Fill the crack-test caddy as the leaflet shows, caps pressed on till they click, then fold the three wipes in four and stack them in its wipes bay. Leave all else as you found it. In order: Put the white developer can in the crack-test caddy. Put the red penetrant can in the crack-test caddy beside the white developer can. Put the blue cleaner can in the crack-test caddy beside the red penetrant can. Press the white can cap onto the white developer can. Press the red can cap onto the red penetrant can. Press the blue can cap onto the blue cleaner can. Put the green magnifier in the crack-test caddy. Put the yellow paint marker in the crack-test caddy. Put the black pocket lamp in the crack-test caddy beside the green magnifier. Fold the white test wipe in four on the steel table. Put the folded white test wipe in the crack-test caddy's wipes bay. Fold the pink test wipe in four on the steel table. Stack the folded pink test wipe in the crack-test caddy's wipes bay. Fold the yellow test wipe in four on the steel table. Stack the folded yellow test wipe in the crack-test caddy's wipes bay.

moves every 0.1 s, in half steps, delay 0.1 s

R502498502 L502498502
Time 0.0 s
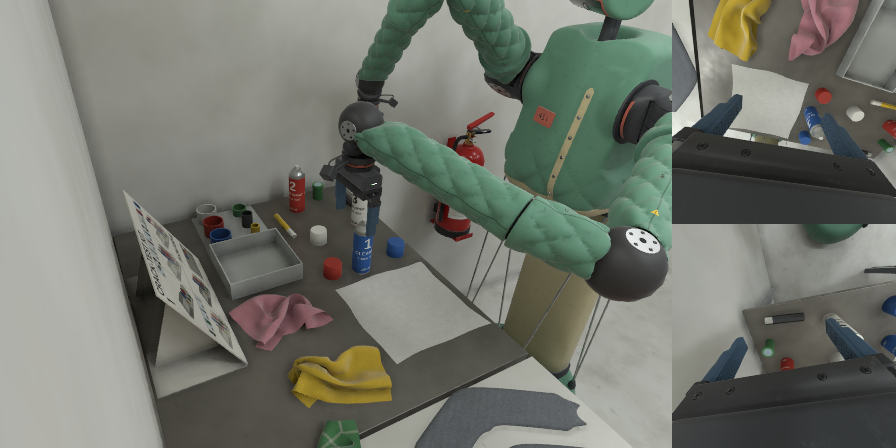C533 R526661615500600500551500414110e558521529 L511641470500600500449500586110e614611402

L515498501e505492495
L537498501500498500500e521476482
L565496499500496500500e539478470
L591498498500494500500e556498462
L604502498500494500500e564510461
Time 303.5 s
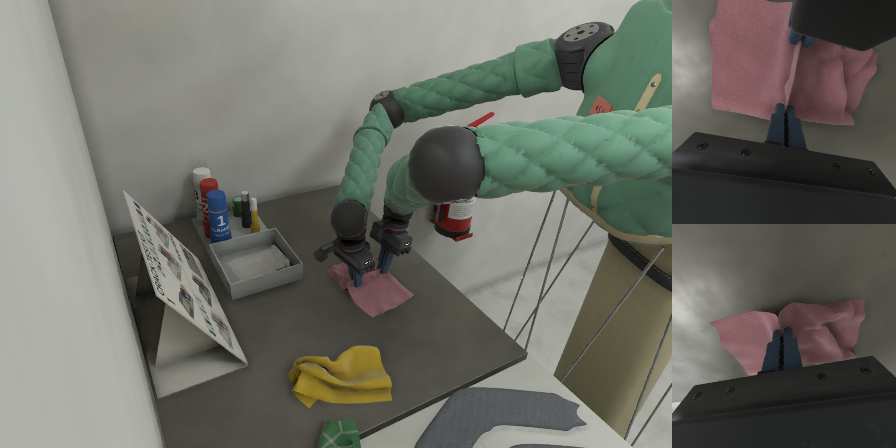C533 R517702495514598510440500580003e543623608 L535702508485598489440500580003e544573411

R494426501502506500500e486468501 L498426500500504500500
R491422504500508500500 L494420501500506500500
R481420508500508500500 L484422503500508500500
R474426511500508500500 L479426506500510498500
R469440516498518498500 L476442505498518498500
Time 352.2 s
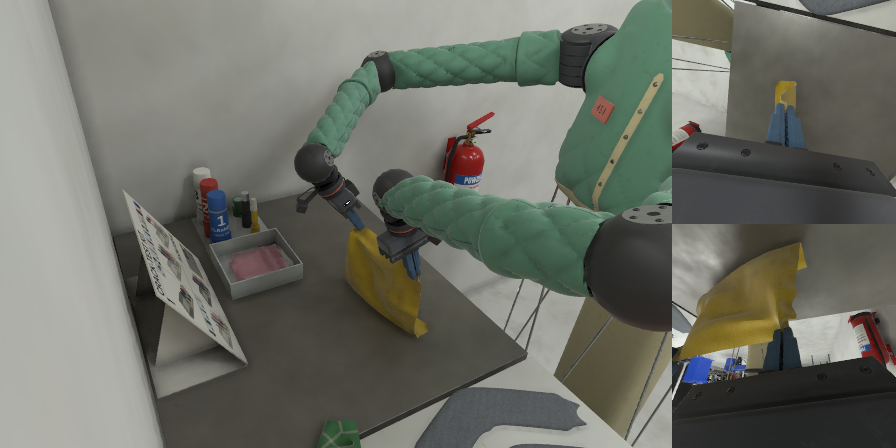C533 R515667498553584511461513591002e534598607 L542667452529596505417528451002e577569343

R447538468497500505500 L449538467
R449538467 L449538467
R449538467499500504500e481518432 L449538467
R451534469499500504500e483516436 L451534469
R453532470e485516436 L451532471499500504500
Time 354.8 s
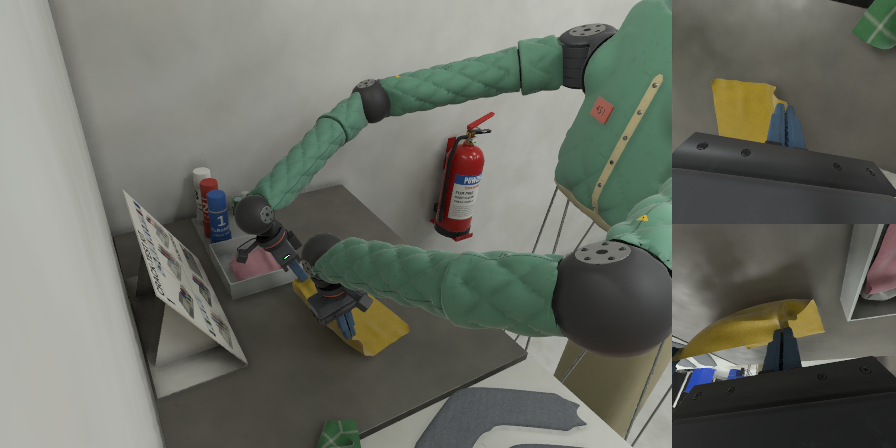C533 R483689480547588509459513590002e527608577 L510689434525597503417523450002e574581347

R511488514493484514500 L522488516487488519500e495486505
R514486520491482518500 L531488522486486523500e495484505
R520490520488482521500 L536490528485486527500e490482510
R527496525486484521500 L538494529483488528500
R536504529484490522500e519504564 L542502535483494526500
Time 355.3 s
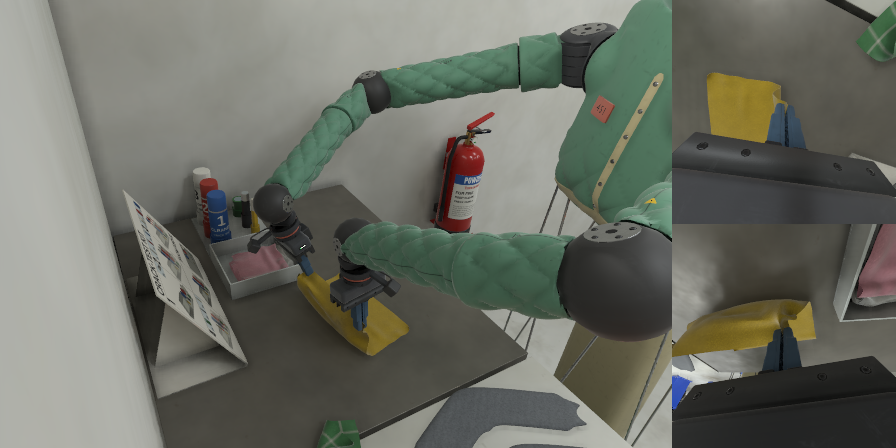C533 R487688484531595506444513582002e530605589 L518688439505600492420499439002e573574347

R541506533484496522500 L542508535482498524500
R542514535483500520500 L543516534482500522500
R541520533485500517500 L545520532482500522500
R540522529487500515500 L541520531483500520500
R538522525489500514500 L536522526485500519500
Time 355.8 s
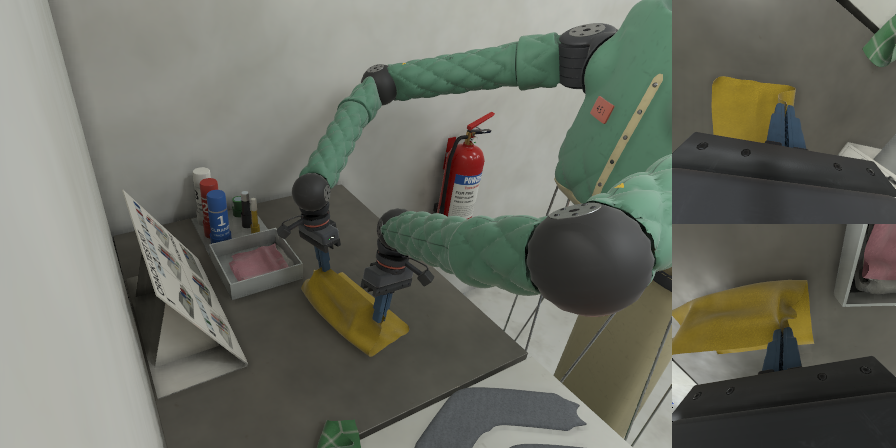C533 R498692492514599493440514579002e538606609 L528692448485596477424474441002e567575356

R536524526489500514500 L536524526485500519500
R533522522490500512500 L533524524487500517500
R528518519492500510500 L528520519489500514500e474524546
R523512512493500507500 L521512512492500512500
R514506507 L513506506
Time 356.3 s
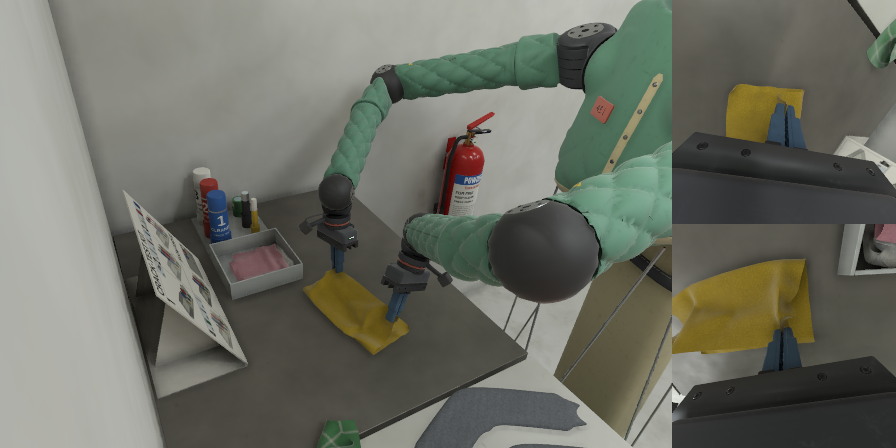C533 R505698498504599485439514578002e545609621 L536698454472590467429457445002e561581366

R506500501
hold
hold
hold
hold
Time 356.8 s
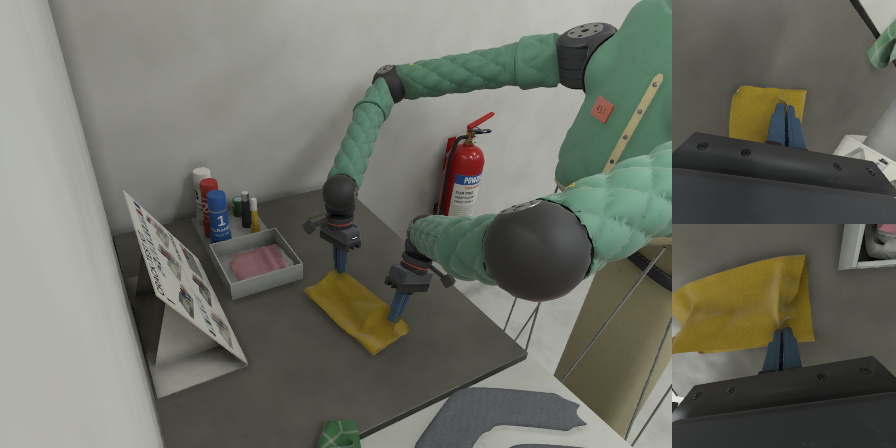C533 R505698498504599485439514578002e545610621 L536698454471590467429456445002e561581366

L504498499
hold
L504498497
hold
hold
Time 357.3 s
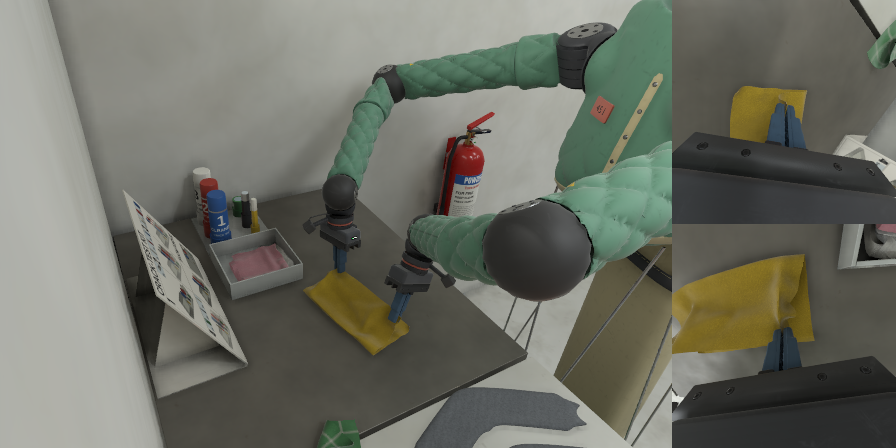C533 R505698499504599485439514578002e545610621 L536698454471590467429456445002e561581366

L504498497498500500500
hold
R504500501500500502500 L504500501498500502500
R509506504499500504500 L509504504499500504500
R516512507497500505500 L516510509495500507500
R523518512495500507500e511508512 L521514512492500510500
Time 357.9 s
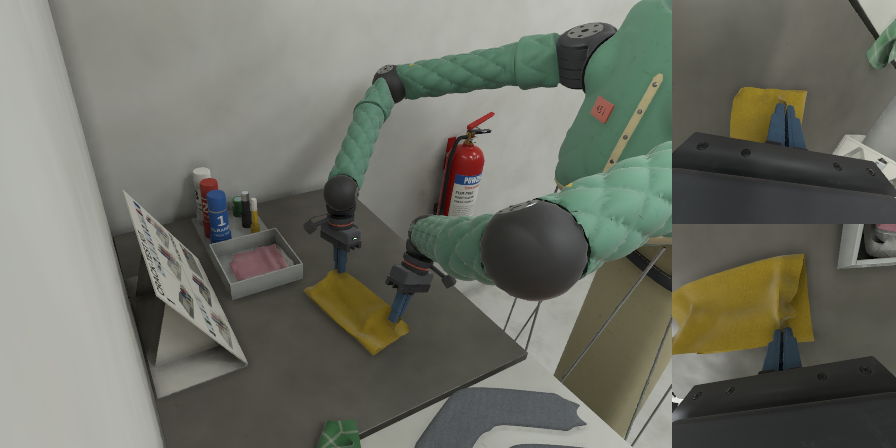C533 R506699499502599484439514578002e547610623 L537699454470589465430454445002e560583369

R525520513495500507500 L521518514492500510500
R523522514495500505500 L521518514492500510500
R520520510 L519518513492500510500
R518522509 L518520511494500509500
R515518505 L514516507495500507500
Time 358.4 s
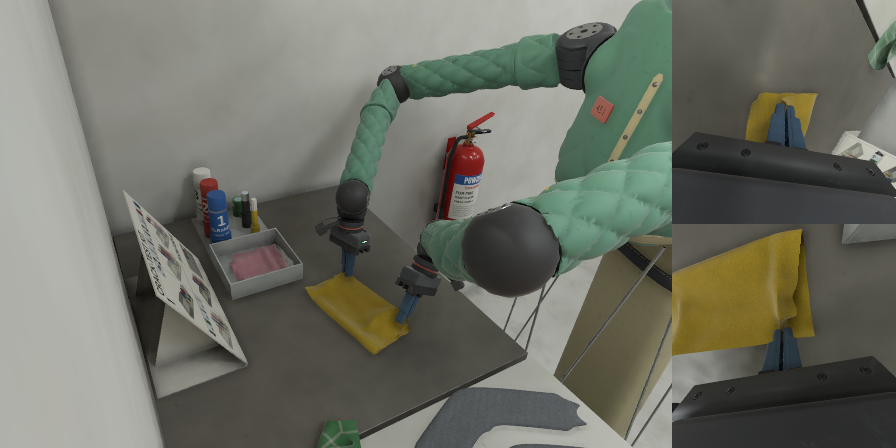C533 R511705503498598480438514577002e551612628 L542704458462583459434445449002e556590377

R511514506 L511512504497500505500
R509508504 L509506502497500505500
hold
L504498501
hold
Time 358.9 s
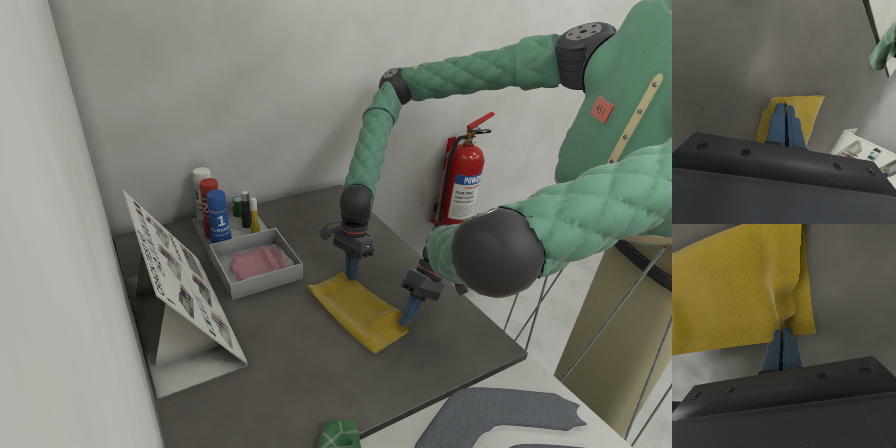C533 R513709504498598480438514577002e552613628 L544707460459580457436441451002e555592380

hold
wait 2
R503496495 L502496498
hold
L502498498
hold
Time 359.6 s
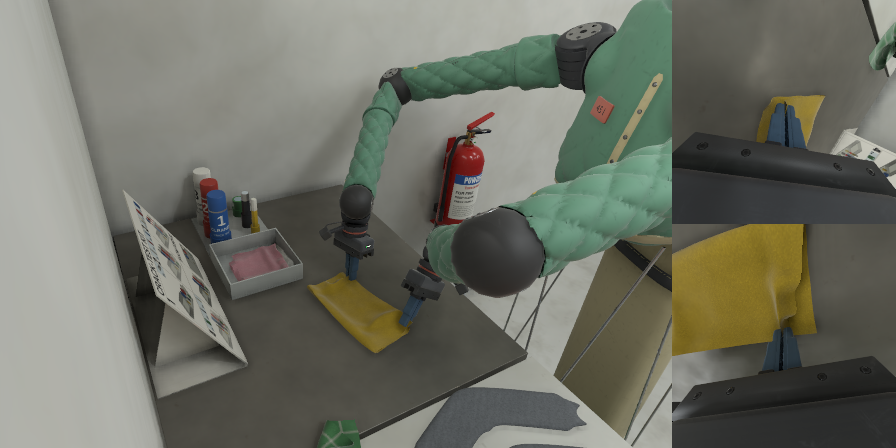C533 R513709504498598480438514577002e551613628 L544707459459580457436441451002e555592380

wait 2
R498496502500500502515 L502496498500500500516
R497496507500500502532
R496496509 L502498500
R496498509
hold
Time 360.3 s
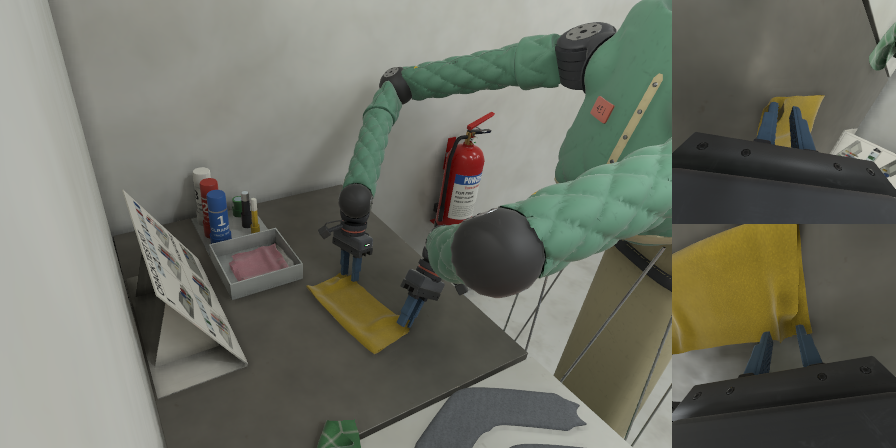C533 R512709506497598480438514577034e552613629 L544707460459580457436441451018e555592380

hold
hold
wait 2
R502490500 L506492501
R502484500 L509488504
R500476498 L514482509e495494507
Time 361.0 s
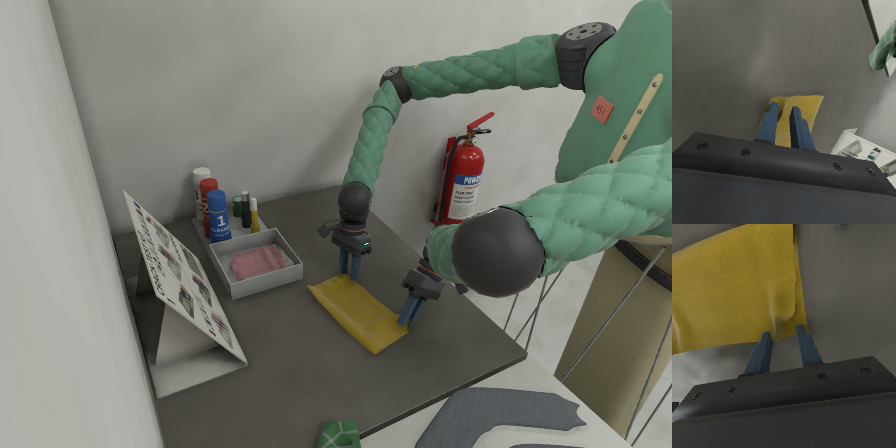C533 R512707506497598480438514577034e552612630 L544706460459580457436441451018e555592380

R497472496 L516478511e494490509
R495470493 L512476510
R492472489502500500503 L510476508500502498503
R491474487505500497500 L507478507500510492500
R489474488509500496504 L505478507503518483507
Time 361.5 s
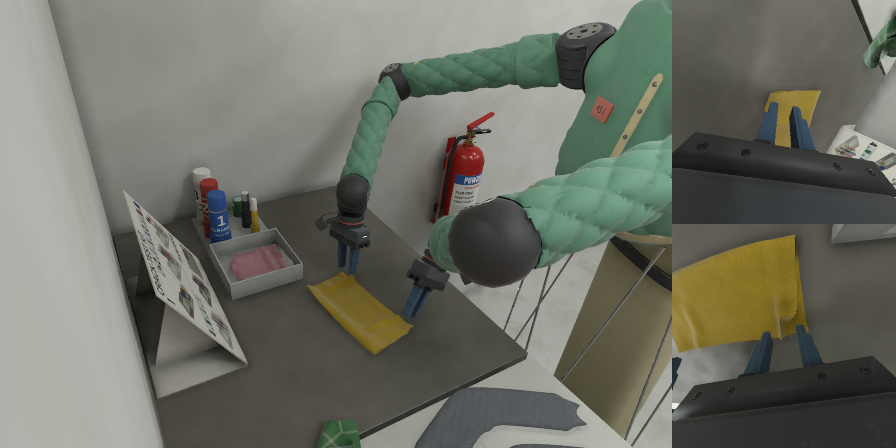C533 R510701504498598482438513577037e550610628 L547701463460581458433443453021e554588381

R487474486512500498500 L504478507502522479500
R489476484512500498500 L505478507502524477503
R486472482511500496500 L506476509502526477500
R484470481511500496505 L504474509502526477503
R482470479513500495500 L504472509502526477500e501462494
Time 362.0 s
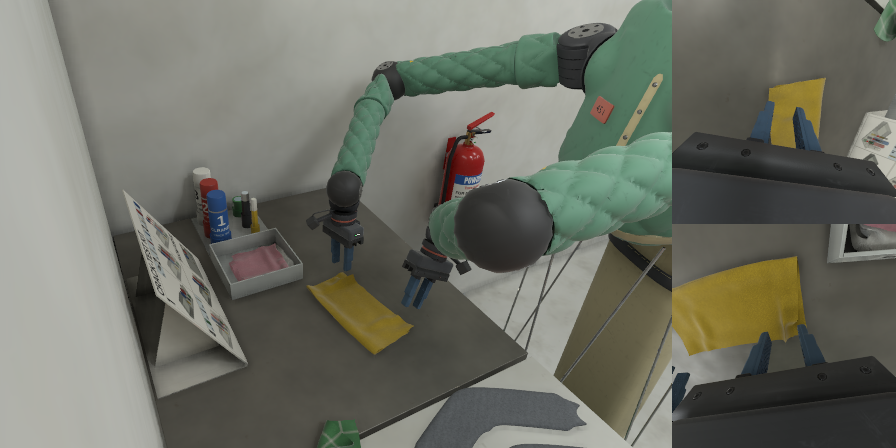C533 R505695500502600492439507579043e544607620 L548695465469589467414459469031e554579378

R482470479514500497500 L502472508502524477504e501460494
R481468477512500498500 L502472508502524477500e501464496
R482470479511502496503e470484451 L504472507502524479500
R486474482509502496500e475488456 L505476507503520483500
R489478488508500498500 L503480504502514487500
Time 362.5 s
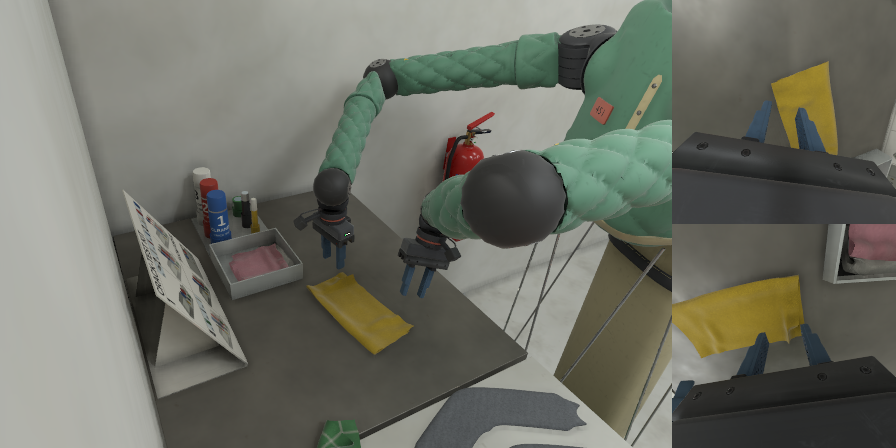C533 R500688495505600502439501580046e537602610 L548689468480594474404476489035e555568376

L502492502500508492500
R502494498 L502496502
hold
hold
R501498494 L498498500500506498503
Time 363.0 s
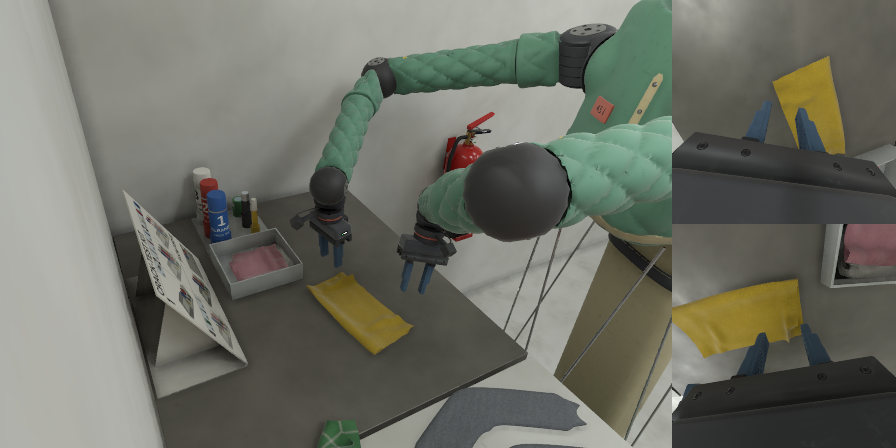C533 R499687495505600504439500579046e536601609 L548688468482595475402480492035e555567376

R501500485502500500503 L495500503501516496505
R502502477502500498500 L489502506501524494500
R503502473502500498504 L486504511500530490503
R503502473502500498500 L484504513502534487500
R503502473504500497500 L484504513502536489500
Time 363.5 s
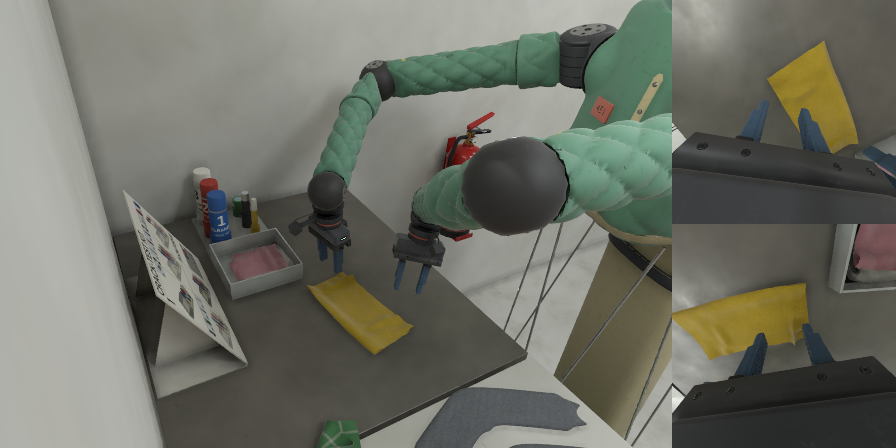C533 R499688490507600505439500579050e534603603 L544689471485597479402487514043e554566378

R502502471 L484504513502536489500
R502502471502500498503 L484504513502534489505e494494513
R503504473502500498500 L486504513502534489500
R505506475504500497500 L486504513502534489500
R505506475 L484504513502534489500
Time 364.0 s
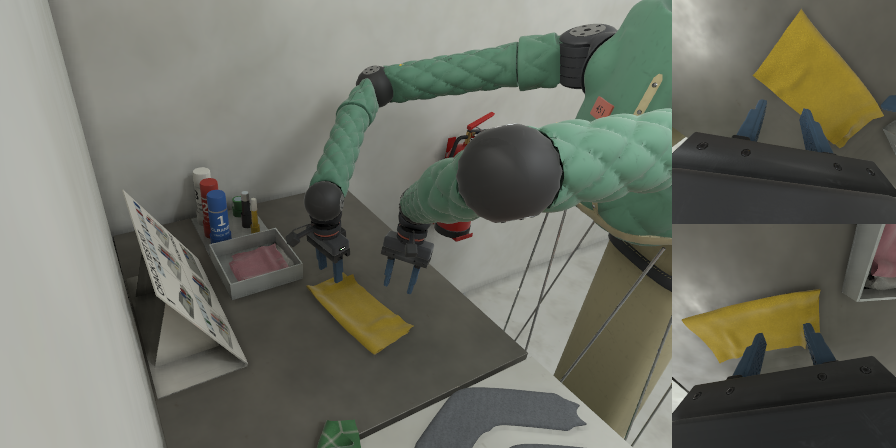C533 R499690483510599508439500579053e531605596 L540691475488598485411496545048e553563381

R507508472502500498500 L482508514502534489504
R512516467502500498500 L475514519501536494500
R517522462502500498500 L468522523500536500500
R521528461502500498500 L466524523498536502500e485514538
R520530467502500498500 L467528521498534502500e487518535
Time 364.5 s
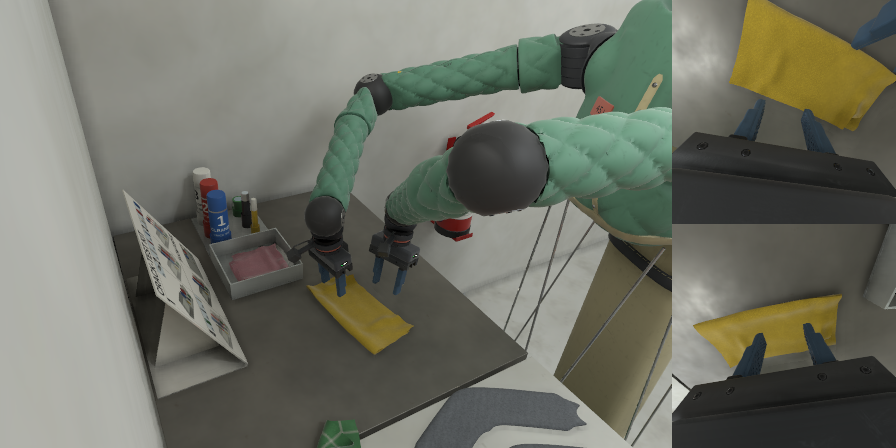C533 R502695474512599509439500579053e530609587 L532696480488599488429500571052e550564387

R521536473e496520458 L473532520500526500500
R522540477502500500500e499522462 L479536516500514500503e496554511
R517532482 L484530509e502566498
R514528489 L491528504e504562491
R507512495 L496512501e503536495
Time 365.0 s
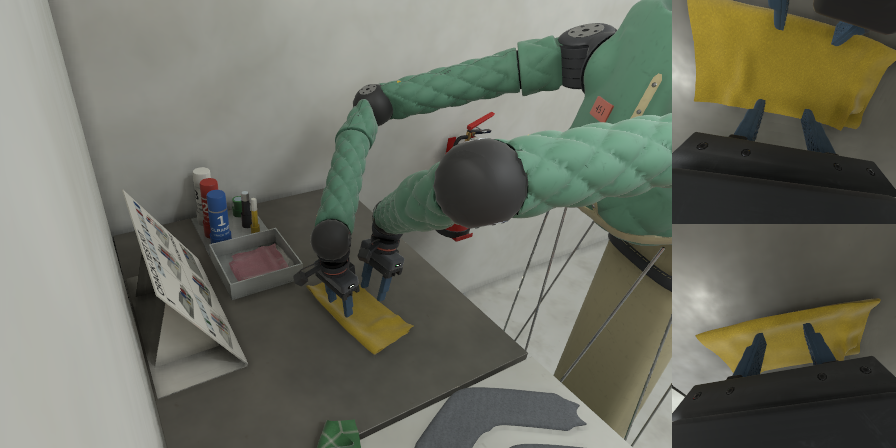C533 R506704469513599510439500579053e530613581 L526705484487599489439501579055e549574390

hold
hold
hold
hold
hold
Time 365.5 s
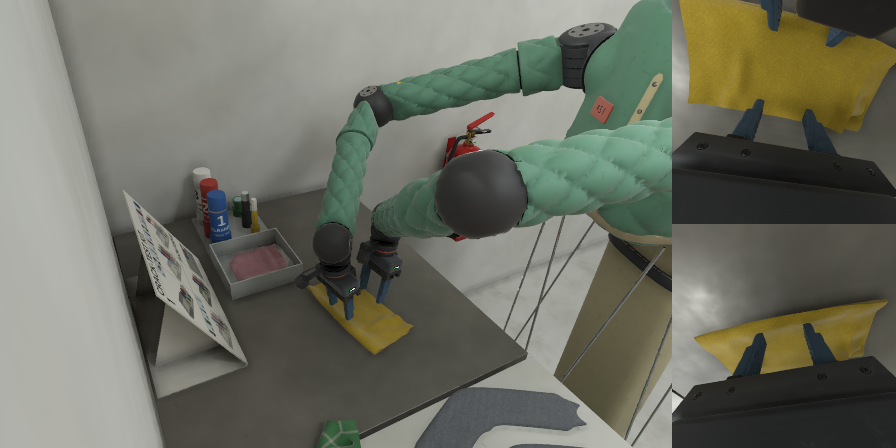C533 R506705469513599510439500579053e530613580 L526705484487599489439500579055e550576390

R502504500 L502504500
R504512499 L502512500
R506520501 L502520500
R506522501 L504522499
R506522501 L504520501
R504516501 L504514501
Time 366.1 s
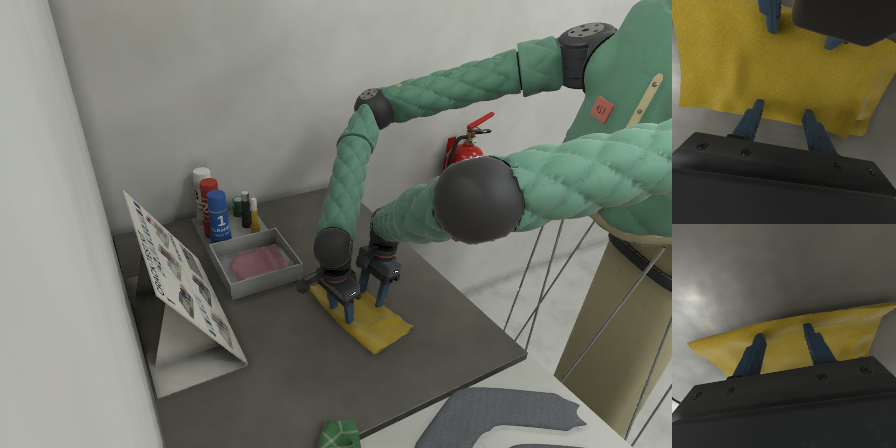C533 R507710470513599510439500579053e531616580 L526710484487599489439500579055e549580391

L502506500
L504504497500500500497
hold
hold
L502504500
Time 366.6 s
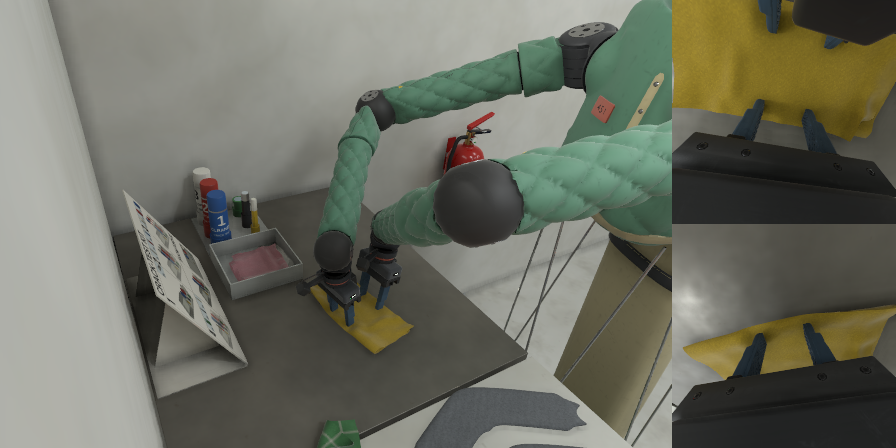C533 R507711470513599510439500579053e531617580 L526711484487599489439500579052e549580391

hold
hold
R504504499500500500494 L502504498500500500497
hold
hold
hold
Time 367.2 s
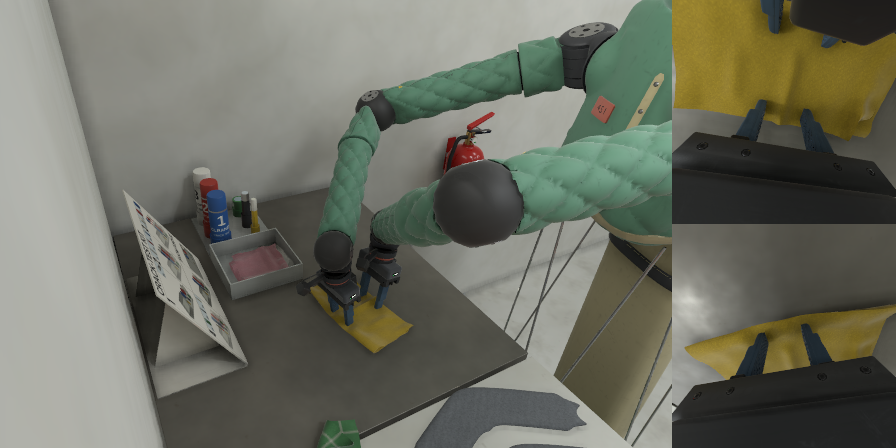C533 R507711470513599510439500579047e531617580 L526711484487599489439500579049e549580391

R504504501502500500497 L504504497500500500494
hold
R504504501500500500494 L504504497500500500496
hold
R504504501500500500496 L502504500500500500495
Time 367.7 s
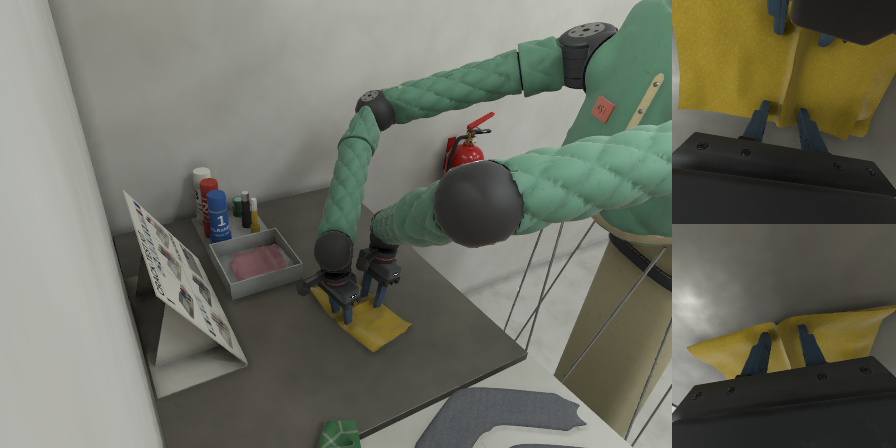C533 R507711470513599510439500579038e531617580 L526711484487599490439500579039e550580391

hold
R504504499502500500495 L504504497500500500495
hold
R504504499502500500495 L504504497500500500496
hold
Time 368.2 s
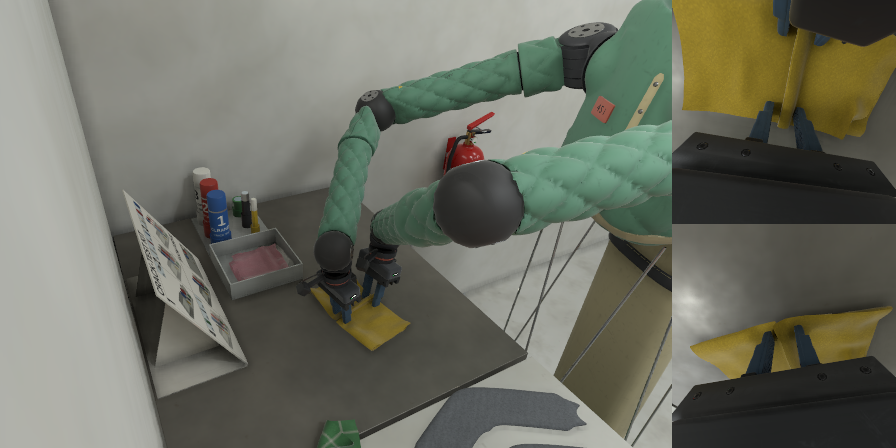C533 R507711470513599510439500579025e531617580 L526711484487599490439500579026e550580391

R504504501500500500496 L502504500500500500495
hold
R504504501500500500494 L502504498500500500495
hold
R504504501502500500496 L504504497500500500495
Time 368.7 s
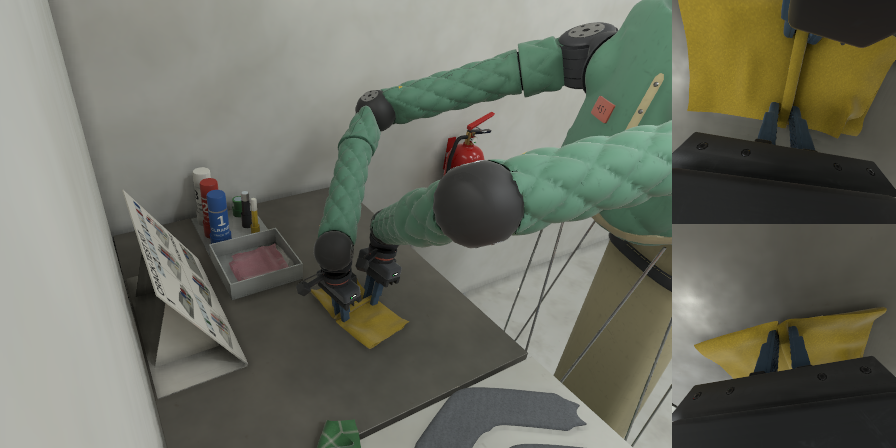C533 R507711469513599510439500579015e531617580 L526711484487599490439500579016e550580391

hold
R502504502502500500494 L502504500500500500494
R502504502500500500494 L502504500500500500494
hold
hold
